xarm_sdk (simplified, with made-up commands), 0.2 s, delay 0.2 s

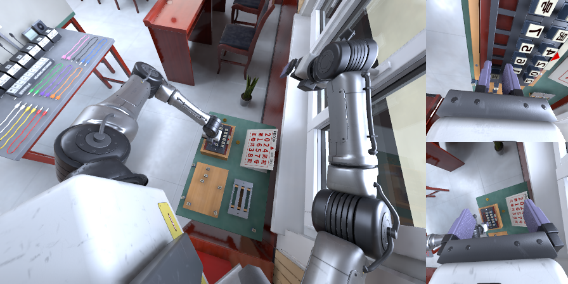R 633 205 517, 35 45 -82, 57 -80 -19, 94. L 359 324 105, -2 1 -100, 64 -76 -2, 24. Base. Head 57 68. Camera 191 48 876, 20 31 -93, 84 -54 0
right.set_servo_cartesian([632.6, 205.5, 517.4, -166.7, -32.3, 28.6])
right.set_gripper_position(850)
left.set_servo_cartesian([359.2, 324.2, 104.5, -178.6, 0.4, 40.2])
left.set_gripper_position(215)
base.move(0.0, 0.0, 0.0)
head.move(57.2, 68.1)

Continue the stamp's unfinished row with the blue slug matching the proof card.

right.set_servo_cartesian([632.6, 205.5, 517.7, -166.7, -32.3, 28.6])
left.set_servo_cartesian([359.6, 322.9, 105.6, -179.1, 0.3, 40.2])
base.move(-0.1, -0.1, 0.0)
